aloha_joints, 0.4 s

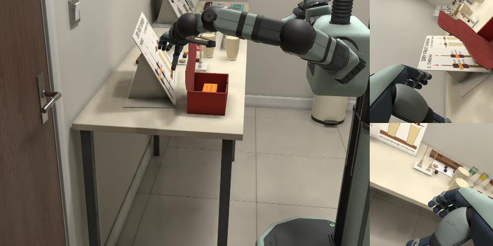R joints 168 31 -109 119 -75 -30 -42, 178 -507 144, 11 33 -94, 95 -31 1, 62, tips 13 2 105, 18 77 106, 3 77 105, -11 77 102. L joints 129 49 57 80 26 -44 -96, 591 196 255, 27 -26 -93, -32 88 -34, 81, tips 13 10 103, 18 -89 104, 3 -89 105, -11 -90 102. Torso joints 670. Base. Camera 420 1678 702, 8 -91 -41, -100 -9 1
[2.258, 0.849, 1.002, 1.391, 0.447, -0.770, -1.684, 1.00, 0.013, 0.010, 0.103, 0.018, -0.089, 0.104, 0.003, -0.089, 0.105, -0.011, -0.090, 0.102, 2.929, 0.539, -1.906, 2.074, -1.306, -0.519, -0.728, 0.77, 0.013, 0.002, 0.105, 0.018, 0.077, 0.106, 0.003, 0.077, 0.105, -0.011, 0.077, 0.102, 0.670, 0.000, 0.000, 0.000]

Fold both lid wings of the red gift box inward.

[2.253, 0.849, 1.001, 1.383, 0.444, -0.777, -1.687, 1.00, 0.013, 0.010, 0.103, 0.018, -0.089, 0.104, 0.003, -0.089, 0.105, -0.011, -0.090, 0.102, 2.924, 0.532, -1.903, 2.083, -1.305, -0.516, -0.730, 0.78, 0.013, 0.002, 0.105, 0.018, 0.077, 0.105, 0.003, 0.077, 0.105, -0.011, 0.077, 0.102, 0.670, -0.024, -0.048, -0.038]
